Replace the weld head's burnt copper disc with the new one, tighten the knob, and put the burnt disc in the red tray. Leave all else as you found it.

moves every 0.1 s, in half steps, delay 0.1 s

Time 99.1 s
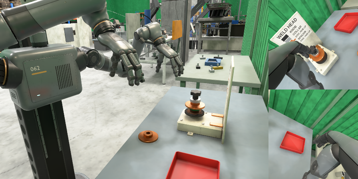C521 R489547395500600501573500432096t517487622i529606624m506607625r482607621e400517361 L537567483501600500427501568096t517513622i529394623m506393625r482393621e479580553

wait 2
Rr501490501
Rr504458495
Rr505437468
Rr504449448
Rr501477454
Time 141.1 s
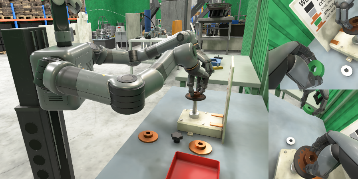C521 R566585457500600500581500558032t516521623i526570625m506569625r486542556e491551372 L587579508500600500428500570042t518484624i526425624m506425624r486457556e494563557

R480484434500506500500e471496450
R476508411500508500500e456504435
R474524403500508500500e444504427 Lt502461488m500521493
R475530405501508502500e439504432 L497498499
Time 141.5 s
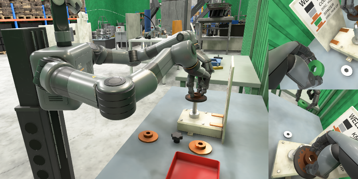C521 R561585442500600500584500554032t516521623i526570625m506569625r486542556e485551362 L587579508500600500428500570042t518484624i526425624m506425624r486457556e494563557

R474530408501508502500e438502439
R474530408500508500500e437496444
R473528406500508500500e435492450
R473528406500508500500e433486455
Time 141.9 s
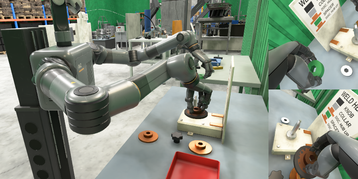C521 R555593419500600501588499548032t516521623i526570625m506569625r486542556e467551346 L587579508500600500428500570042t515484623i526425624m506424625r486457556e494563557

R473530406498508501500e434482461
R475530405498508501500e434478466 Lt505461488i499519496m500521492
R475530405500508500500
R473530406500508500500
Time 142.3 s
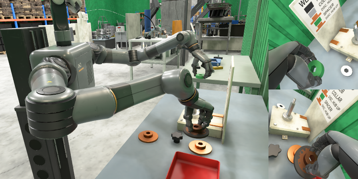C521 R549600400500600500590500544032t516521623i526570625m506569625r486542556e455548339 L587579508500600500428500570042t516484623i526425625m506424624r486457556e494563557

R475528405500508500500
R474528408500508500500
R477524413498508501500
R481520431498508501500
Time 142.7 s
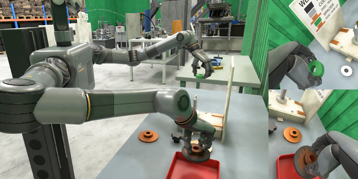C521 R543608377500600500593500538032t516521623i526570625m506569625r486542556e439540335 L587579508500600500428500570042t516484623i526425625m506424624r486457556e494563557

R488512454 Lt506461487
R493504477
R497496495500502500500
R498496501
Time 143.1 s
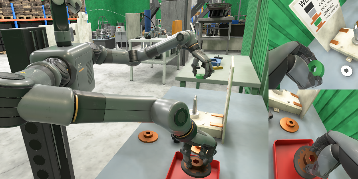C521 R541610371500600500593500536032t516521623i526570625m506569625r486542556e436538335 L587579508500600500428500570042t517484623i526425625m506425624r486457556e494563557

hold
hold
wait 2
R497494504
hold
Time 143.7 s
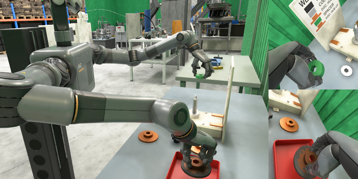C521 R541610371500600500594500535032t516521623i526570625m506569625r486542556e436538335 L587579508500600500428500570042t517484623i526425625m506425624r486457556e494563557

hold
hold
R498512501
R500530500
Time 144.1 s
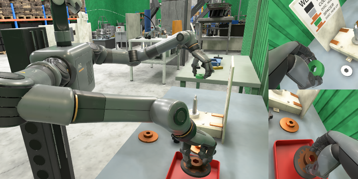C521 R541611371500600500594500535032t516521623i526570625m506569625r486542556e436538335 L587579508500600500428500570042t517484623i526425625m506425624r486457556e494563557

R500544500
R500548500
R498544501
R498530501
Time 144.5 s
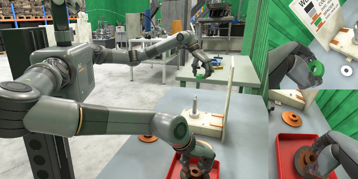C521 R541622371500600500594500535032t516521623i526570625m506569625r486542556e438545335 L587579508500600500428500570042t517484623i526425625m506425624r486457556e494563557

R498520501
R499514503
R498512501
hold
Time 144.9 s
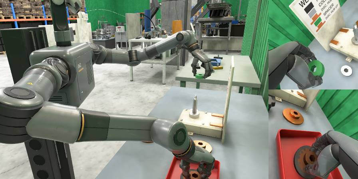C521 R541625371501600500594499535032t516521623i526570625m506569625r486542556e439547335 L587579508500600500428500570042t517484623i526425625m506425624r486457556e494563557

hold
hold
R496506497t504529492i499485496m500486495
R495500498t501510498i500495499m500495498
R496498497t500499500i500501500m500501500
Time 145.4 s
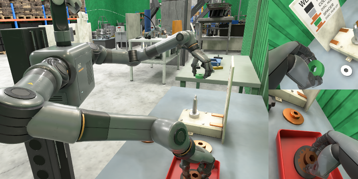C521 R541625371500600500594500535033t516520623i526571625m506569625r486542556e439546335 L587579508500600500428500570042t517484623i526425625m506425624r486457556e494563557

Rt500499500i500501500m500501500
Rt500499500i500502500m500502500
Rt500499500i500502500m500502500
Rt500495500i501505500m500505500r500499502
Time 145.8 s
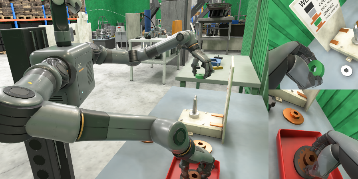C521 R541624371500600500594500535038t516518623i526573625m506572625r486542556e438546335 L587579508500600500428500570042t517484623i526425625m506425624r486457556e494563557

R500496500t500491500i501510500m500510500r500499505
R498478501t500493500i501508500m500509500r500500506
R497454504500498500500t500497500r500499506
R493434513500494500500r500499505
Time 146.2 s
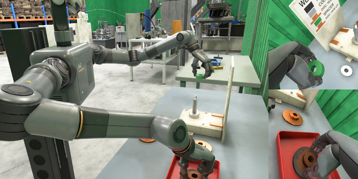C521 R540621371500600500594500535055t516510623i527582625m506581625r487542562e438545335 L587579508500600500428500570042t517484623i526425625m506425624r486457556e494563557

R487430527500488500500r500499504
R473458549500476500500
R463490570500468500500
R460504578500464500500
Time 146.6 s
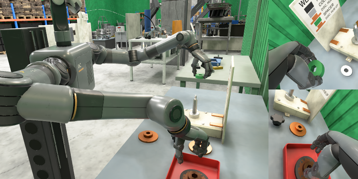C521 R535610382501600500586500551055t516511623i527582625m506582625r487540566e436538335 L587579508500600500428500570042t517484623i526425625m506425624r486457556e494563557

R460508578500464500500e513502503
R460508578500464500500 Le500492504
R460508576501464502500
R458508577501466502500
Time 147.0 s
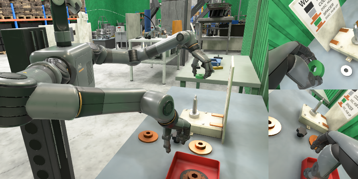C521 R527612399500600500569500572055t516511623i527582625m506582625r487540566e438539335 L587579508500600500428500570042t517484623i526425625m506425624r486457556e494562557

R459508579500466500500
R460508576500464500500
R460508576500464500500
R460508578500464500500
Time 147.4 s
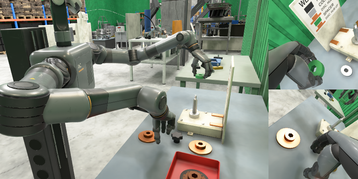C521 R519614414500600500550500587055t516511623i527582625m506582625r487540566e443544336 L587579508500600500428500570042t517484623i526425625m506425624r486457556e494562557

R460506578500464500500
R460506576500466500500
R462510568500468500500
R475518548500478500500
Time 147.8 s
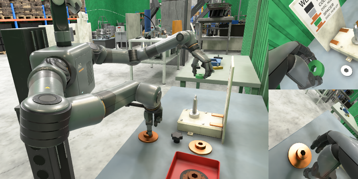C521 R510616433500600500522500598055t516511623i527582625m506582625r487540566e454554339 L587579508500600500428500570042t517484623i526425625m506425624r486457556e494562557

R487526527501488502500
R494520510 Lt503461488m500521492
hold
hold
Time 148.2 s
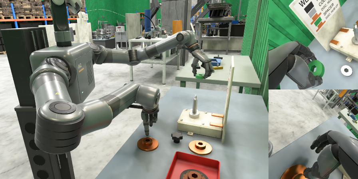C521 R508619437500600500516500599055t516511623i527582625m506582625r487540566e456557341 L587579508500600500428500570042t517484623i526425625m506425624r486457556e494562557

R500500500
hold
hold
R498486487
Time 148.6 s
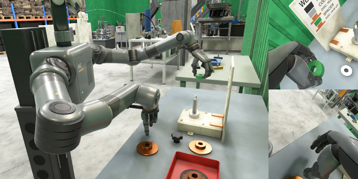C521 R508619437500600500517500599055t516511623i527582625m506582625r487540566e456557341 L587579508500600500428500570042t517484623i526425625m506425624r486457556e494562557

R496474470499498498500
R497480444
R496498424500498500500
R497516439
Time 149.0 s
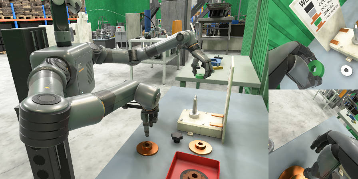C521 R507616425500600500515500599055t516511623i527583625m506582625r487540566e448549337 L587579508500600500428500570042t517484623i526425625m506425624r486457556e494562557

R498526465
R499518485e497492499
R500506496e502494499
hold
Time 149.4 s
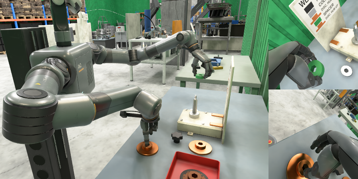C521 R507620421500600500515500599055t516511623i527583625m506582625r487540566e445548336 L587579508500600500428500570042t517484623i526425625m506425624r486457556e494562557

hold
R497484490500496500500
R497476481500494500500
R498496479500496500500
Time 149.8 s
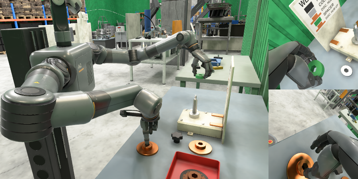C521 R506617419500600500513500599055t516511623i527583625m506582625r487540566e444545336 L587579508500600500428500570042t517484623i526425625m506425624r486457556e494562557

R496518479500496500500
R498518487
hold
Lt505461488
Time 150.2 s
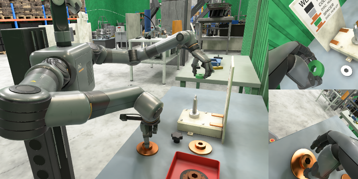C521 R506620416500600500511500599055t516511623i527583625m506582625r487540566e443545336 L587579508500600500428500570042t517484623i526425625m506425624r486457556e494562557

hold
Rt501503500i500497500m500497500
R499508498500498500500t501506500i500495500m500495500
R499518498500496500500m500495500
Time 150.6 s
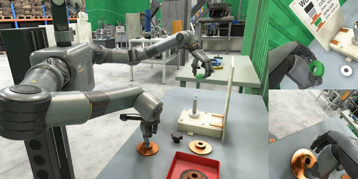C521 R506620416500600500510500599050t517513623i527580625m506580625r487540566e443546336 L587579508500600500428500570042t517484624i526425625m506425624r486457556e494562557

R497522499t500504500i500495500m500495500
R498522501500498500500t500504500i500495500m500494500
R500518500i500495500m500494500
R500512500t500499500i500495500m500494500
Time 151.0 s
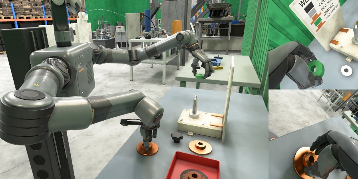C521 R506625416500600500508500600041t517517623i526575625m506574625r487540566e444548336 L587579508500600500428500570042t517484624i526425625m506425624r486457556e494562557

R500506500i500495500m500494500
Ri500495500m500494500
Ri499495500m500500499
Rt501515498i500494498m500494497r500500499
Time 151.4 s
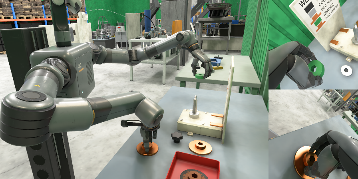C521 R506625416500600500508500600037t517515623i526570625m506569625r487540566e444549336 L587579508500600500428500570042t517484624i526425625m506425624r486457556e494562557

Rt502530493i499488496m500487495r500500497
Rt504540487i499482494m500482493
Rr500500497
Rt504538487i498480494m500480492r500500497
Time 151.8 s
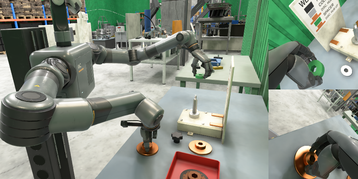C521 R506626416500600500508500600033t517519623i526569624m506569624r487540564e444549336 L587579508500600500428500570042t517484624i526425625m506425624r486457556e494562557

hold
R500500500r500500497
R500480500
R504454503500502500500t505535489i499482495m500482493r500501497
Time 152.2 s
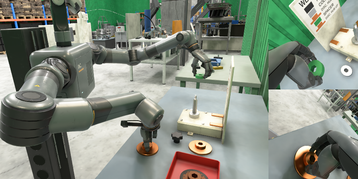C521 R506624416500600500508500600033t516519623i526569624m506568625r487541560e444548336 L587579508500600500428500570042t517484624i526425625m506425624r486457556e494562557

R519428515500508500500t505536488i498481494
R534414528500516500500t505538487m500481492r500501498
R552416541500522500500r500501498
R565428550500528500500e556506519
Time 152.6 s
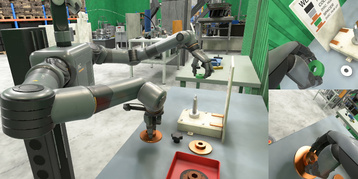C521 R511610420500600500517500599033t517519623i526569625m506568625r487542557e445545336 L587579508500600500428500570042t517484624i526425625m506425624r486457556e494562557

R571436554500530500500e565510523
R571436554502530499500e564506526
R571438554502530499500
R572442556502532499500
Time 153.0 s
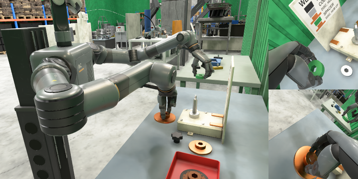C521 R528597431499600500539500592033t517519623i526569625m506568625r486542556e459547341 L587579508500600500428500570042t517484624i526425625m506425624r486457556e494562557

R576450558502534499500
R579454559499534498500
R579458561499534498500
R579464561501534497500
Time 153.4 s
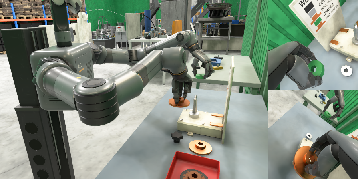C521 R548586445499600500564501577033t517519623i526569625m506568625r486542556e479548356 L587579508500600500428500570042t517484624i526425625m506425624r486457556e494562557

R579468559501534497500
R574472555500532500500
R554492540500524500500
R531512522501514497500
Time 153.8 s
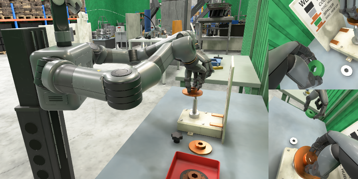C521 R563581456499600500578501562033t517519623i526569625m506568625r486542556e489547368 L587579508500600500428500570042t517484624i526425625m506425624r486457556e494562557

R513512507501506497500
R502502499
hold
hold
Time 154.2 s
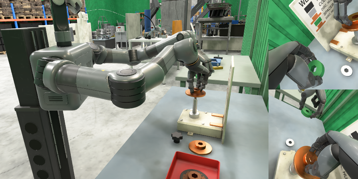C521 R566584458500600500581500558033t517519623i526569625m506568625r486542556e492548372 L587579508500600500428500570042t517484624i526425625m506425624r486457556e494562557

R500496500499494498500
R500500500499488498500
R500508500500490500500e500500500
R498516501e500502500
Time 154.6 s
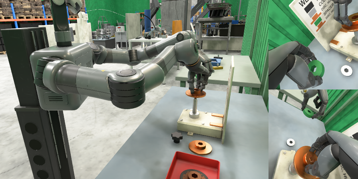C521 R566585458500600500577500563033t517519623i526569625m506568625r486542556e492548372 L587579508500600500428500570042t517484624i526425625m506425624r486457556e494562557

R498522501e500508500
R498524501e500510500
R498524501
R497526499
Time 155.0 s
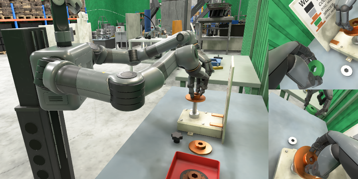C521 R566591458500600500577500563033t517519623i526569625m506568625r486542556e491551372 L587579508500600500428500570042t517484624i526425625m506425624r486457556e494562557

R497532499
R498540501
R498546501
R499546498
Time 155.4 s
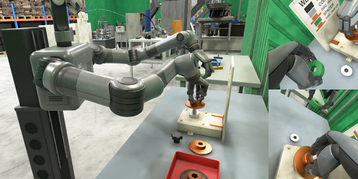C521 R566601458500600500577500563033t517519623i526569625m506568625r486542556e491555372 L587579508500600500428500570042t517484624i526425625m506425624r486457556e494562557

R499538498
R498526501
R498516501
R498512501
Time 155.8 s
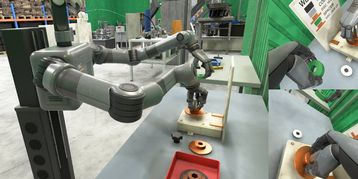C521 R566608458500600500577500563033t517519623i526569625m506568625r486542556e490559372 L587579508500600500428500570042t517484624i526425625m506425624r486457556e494562557

hold
hold
hold
Rt504530492i499485496m500486495 L496500493
